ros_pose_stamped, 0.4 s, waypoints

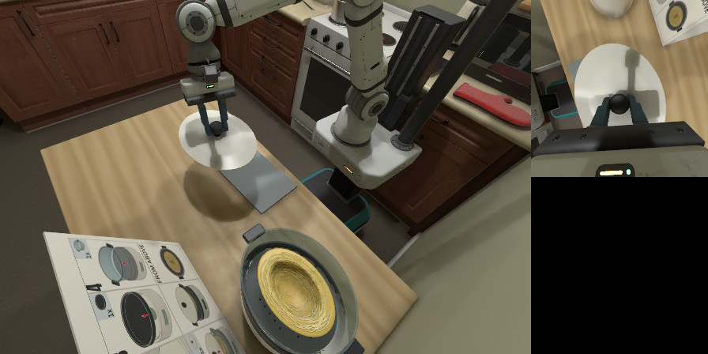R 617 -48 1076, 5 31 -95, 99 -17 0, 33. Base. Camera 808 390 1499, -39 -47 -79, -82 57 7
pose: {position: {x: 0.6170, y: -0.0482, z: 1.0764}, orientation: {x: -0.754, y: -0.637, z: -0.121, w: 0.103}}
gripper: {position: 0.0328}
base: {forward: 0.0000, left: 0.0000, turn_left: 0.000}

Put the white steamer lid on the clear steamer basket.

pose: {position: {x: 0.6371, y: 0.0938, z: 1.1170}, orientation: {x: -0.757, y: -0.634, z: -0.122, w: 0.102}}
gripper: {position: 0.0003}
base: {forward: 0.0002, left: 0.0000, turn_left: 0.000}
